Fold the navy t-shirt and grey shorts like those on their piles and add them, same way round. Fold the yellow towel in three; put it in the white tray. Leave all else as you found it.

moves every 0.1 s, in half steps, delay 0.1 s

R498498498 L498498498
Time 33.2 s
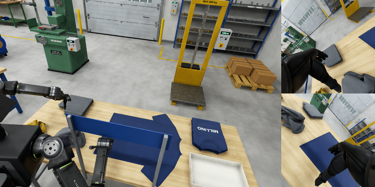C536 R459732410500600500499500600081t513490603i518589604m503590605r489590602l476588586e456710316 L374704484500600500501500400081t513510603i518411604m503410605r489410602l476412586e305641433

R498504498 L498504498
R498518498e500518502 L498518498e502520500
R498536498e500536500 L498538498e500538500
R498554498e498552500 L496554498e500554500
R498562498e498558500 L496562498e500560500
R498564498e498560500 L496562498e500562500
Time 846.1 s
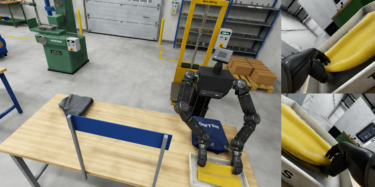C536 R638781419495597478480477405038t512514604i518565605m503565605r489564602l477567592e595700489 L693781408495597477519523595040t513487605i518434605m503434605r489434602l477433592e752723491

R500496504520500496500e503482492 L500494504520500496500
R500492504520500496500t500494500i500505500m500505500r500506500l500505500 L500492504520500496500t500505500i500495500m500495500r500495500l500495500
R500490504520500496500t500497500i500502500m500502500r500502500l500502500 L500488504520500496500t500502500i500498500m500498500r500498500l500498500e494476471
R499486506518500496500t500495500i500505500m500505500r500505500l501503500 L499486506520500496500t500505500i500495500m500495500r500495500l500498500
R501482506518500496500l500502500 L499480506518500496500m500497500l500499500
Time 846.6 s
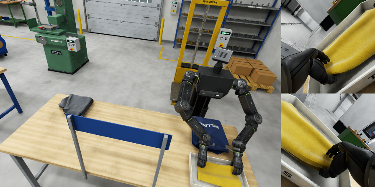C536 R638780420498600492479491403048t512509604i518569605m503569605r489570602l477571592e595696487 L693780408498600491520509598048t513491605i518431605m503430605r489430602l477429592e751719487

R499478506 L499480506514500497500
R501478508510500497500l500502500 L501478508l500499500
R499478508 L501478506506500499500l500498500
R501478508e497480494 L501478508
R501478508502500500500 L499478506
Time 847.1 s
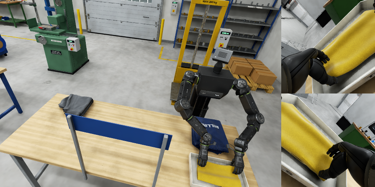C536 R638777421500600499479499402054t512506604i518573605m503572605r489573602l477574592e593693487 L693777410500600499520501598054t513494605i518427606m503427605r489427602l477425592e752717485

R501480508504500500500 L499478508502500498500
R499478506 L499478506
R499480506 L501480506504500500500
R500482504502500498500 L499482506
R500486504 L500486504
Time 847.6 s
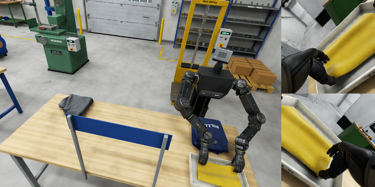C536 R639773422500600501479501402054t512506604i518573605m503572605r489573602l477574592e592690486 L693773410500600501520499598054t513494605i518427606m503427605r489427602l477425592e753716484

hold
hold
hold
hold
R496486504502498500500t500499500i500501500m500501500r500501500 L504486502500502498500t500501500i500499500m500499500r500499500l500499500
R491472507 L508472503502504498500
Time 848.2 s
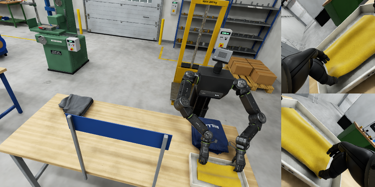C536 R639772422501600502479502402054t512506604i518573605m503572605r489573602l477574592e592689486 L693772411500600502520499598054t513494605i518427606m503427605r489427602l477425592e754715484

R485454509504496500500 L516452503504506498500
R479438512506494501500 L520438504506506499500
R475422514508492499500l499502499e457444508 L526422506508508497500
R474412518510490499500e457436510 L528412506508510497500e531452487
R474406522510490499500e457430512 L529406509510510497500
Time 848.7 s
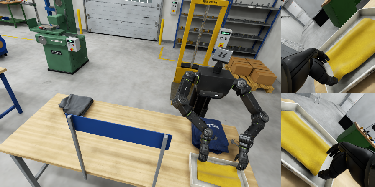C536 R636762424501600505483505402055t512505604i518573605m503573605r489574602l477574592e585681487 L697761411501600505524495597055t513495605i518426606m503427605r489426602l477425592e759710483

R474404524510492499500 L531404511510510497500
R478408524510492499500l500503499 L529410515510508497500
R480416522510492499500 L525416514510506497500
R484430519510494499500 L521430514508506497500e517458489
R488446517508496499500 L515444511508504499500e515456489
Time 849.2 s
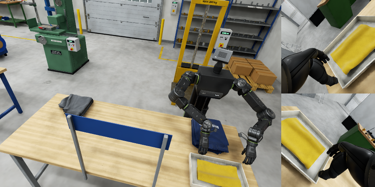C536 R631744428501599511489511401055t512505604i518573605m503573605r489574602l478574592e577669491 L703744413504599511529489595056t513495605i518426606m503427605r489426602l477425592e764701481

R493466511 L511466507e511464491
hold
hold
hold
hold
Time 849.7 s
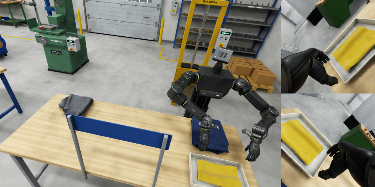C536 R630739429501599514490514402055t512505604i518573605m503573605r489574602l478574592e576667492 L704739414504599514530486594056t513495605i518426606m503427605r489426602l477425592e766696480

R492504497498494500500 L502504496498506500500
R485510493496490500500 L507508489496510502500
R475518486492482499500 L514518477494518503500
R466526479490478497500 L519526468492522505500
R458532472486472497500 L524532460489528507500
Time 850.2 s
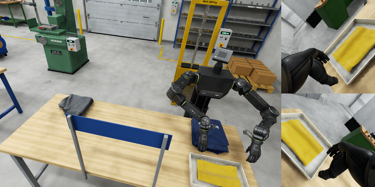C536 R627741427501599511497511401055t512505604i518573605m503573605r489574602l478574592e574668493 L706741411504599511537488592056t513495605i518426606m503427605r489426602l477425592e767697481

R455536468484468497500 L528538454487532509500
R451540466482466496500 L530540450485534511500
R451542464482464494500 L533540447485536511500
R449542463484464495500 L533540447485536511500
R449542463484464495500e498522504 L533540447485536509500
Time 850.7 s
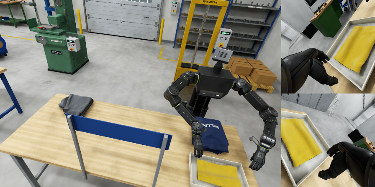C536 R618749420502600502520501402055t512505604i518573605m503573605r489574602l478574592e570674496 L711749400499600503558498581056t513495605i518426606m503427605r489426602l477425592e765699481

R447542465482464496500e504522496 L533542447485534509500
R449540463482464496500e508526497 L533540447483534509500
R451536464482468496500e508542501 L531538448485532509500
R455532466482470496500e505564508 L528534454485530509500
R462528473484476497500 L523528462487526507500
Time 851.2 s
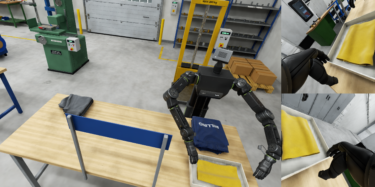C536 R609757412505600493542491410055t512505604i518573605m503573605r489574602l478574592e570680497 L718757389492600495575509566056t513495605i518426606m503427605r489426602l477425592e756703477

R470522481488480499500 L516522475490520505500
R479514490 L509512487
hold
L502500500498502500500
hold
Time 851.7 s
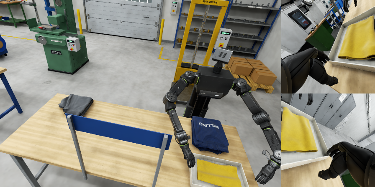C536 R605760409507599488550486414055t512505604i518573605m503573605r489574602l478574592e571688498 L720760385489599492580514559056t513495605i518426606m503427605r489426602l477425592e748702473

L500498504
hold
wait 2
R504496504 L499496506
L499496508
hold
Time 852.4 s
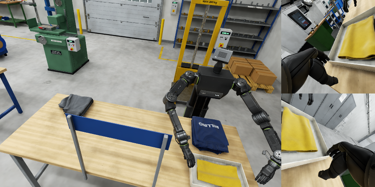C536 R605760409507599488550486414055t512505604i518573605m503573605r489574602l478574592e571688498 L720760385489599491580514558056t513495605i518426606m503427605r489426602l477425592e748702473

hold
hold
hold
R505488507502504500500t500498500i500502500m500502500r500502500l499503499 L501486508502496498500t500502500i500498500m500498500r500498500l500498499
R509476513504508500500 L499474514504492496500
R512458521508516503500t500498500m500502500 L498458524507484493500
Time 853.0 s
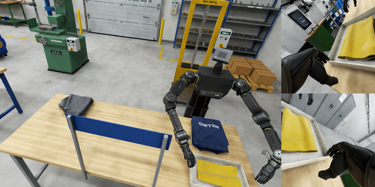C536 R605760409507599489549487414057t512505604i518575605m503574605r489575602l477575592e570686498 L720759386489599492580513559057t513496605i518425606m503426605r489425602l477425592e750702474

R515442531512522505500 L495446534509478491500
R516432542516528505500e491406493 L492434545511472489500
R518424548518532506500t500498500i500502500m500502500r500502500l500503499 L489426553511468489500t500504500i500497500m500496500r500496500l500494498e570460524
R515422554518534506500t500495500i500505500m500505500r500505500l500506498 L487424559513466489500t500506500i500495500m500495500r500495500
R515422558518534506500t500495500r500505500 L482424563515466489500l499494498
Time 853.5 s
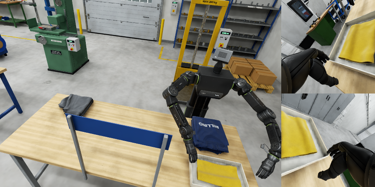C536 R608749415503600496535496407062t512502604i518577605m503577605r489577602l477577591e567669498 L719748393498600497569504572063t513499605i518423606m503423605r489422603l477423591e764697479

R513426561518534506500 L480426569515466491500m500498500
R512428565518534504500 L476428572515466491500
R512430569518534504500 L471428578515466491500
R512430573518534502500 L467430581517466491500
R509436575518532502500 L463436581517468491500e512468499
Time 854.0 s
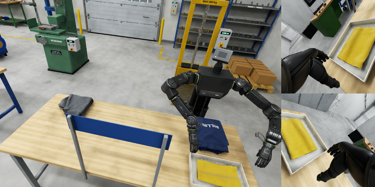C536 R611735428500600507513507401070t512498604i518580605m503580605r489581602l477580590e563658503 L715735406504600506551493586070t513502605i518420606m503420605r489419602l476419589e772691483

R508442571516530501500 L463442579515470493500e507462493
R507454561514524501500 L468454567512476495500e505458490
R504464549512518501500 L475464554510482495500e503458490
R503478532 L483476535
L490486519504494498500
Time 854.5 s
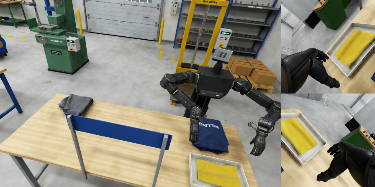C536 R612725440502599515495516401070t512498604i518580605m503580605r489581602l477580590e561653507 L709725420506599515535484592070t513502605i518420606m503420605r489419602l476419589e774683482

hold
L500498504
hold
hold
hold
hold
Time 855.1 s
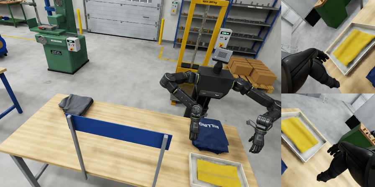C536 R612724441502599517494517402070t512498604i518580605m503580605r489581602l477580590e561652507 L708724421506598516533483593070t513502605i518420606m503420605r489419602l476419589e774682482

R500500504 L498500500
hold
hold
L500498502
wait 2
B497500500
B489500500
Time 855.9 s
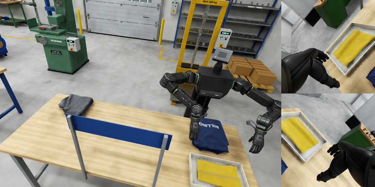C536 R612724441502598517494517402070t512498604i518580605m503580605r489581602l477580590e561652508 L708724421506598516533483593070t513502605i518420606m503420605r489419602l476419589e773683482

R500498504 B477501500
B465502500
B453502500
B444502500
B437502500
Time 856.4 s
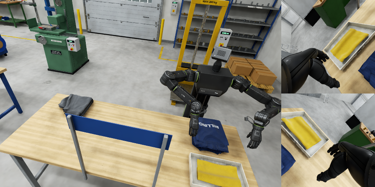C536 R616724457502598517494517402070t512498604i518580605m503580605r489581602l477580590e565652527 L711724437506598516533483593070t513502605i518420606m503420605r489419602l476419589e778682501

B434502500
B432502500
B433502500
B435502500
B441502500
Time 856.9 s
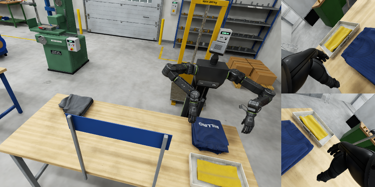C536 R622724490502599517494517402070t512498604i518580605m503580605r489581602l477580590e572652560 L718724470506598516533483593070t513502605i518420606m503420605r489419602l476419589e784683534

B449502500
B459502500
B471501500
B483501500
hold
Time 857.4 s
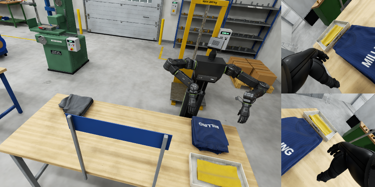C536 R627724512502599517494517402070t512498604i518580605m503580605r489581602l477580590e576653578 L723724492506599516533483593070t513502605i518420606m503420605r489419602l476419589e788683552

hold
hold
hold
hold
hold
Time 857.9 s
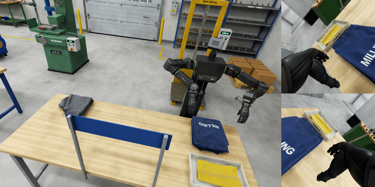C536 R627724512502598517494517402070t512498604i518580605m503580605r489581602l477580590e576652579 L723724492506598516533483593070t513502605i518420606m503420605r489419602l476419589e789683553

hold
hold
hold
hold
hold
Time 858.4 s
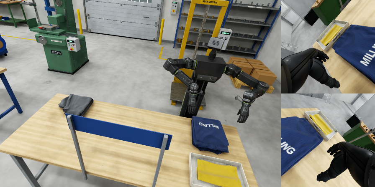C536 R627724512502598517494517402070t512498604i518580605m503580605r489581602l477580590e576652579 L723724492506598516533483593070t513502605i518420606m503420605r489419602l476419589e788683553

L500498504
hold
hold
hold
hold
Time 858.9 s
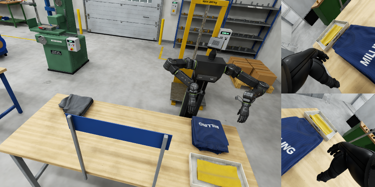C536 R627724512502599517494517402070t512498604i518580605m503580605r489581602l477580590e576652579 L723724492506598516533483593070t513502605i518420606m503420605r489419602l476419589e788683553

hold
hold
hold
hold
hold
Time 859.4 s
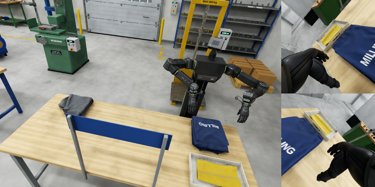C536 R627724512502598517494517402070t512498604i518580605m503580605r489581602l477580590e576652579 L723724492506598516533483593070t513502605i518420606m503420605r489419602l476419589e788683553

done
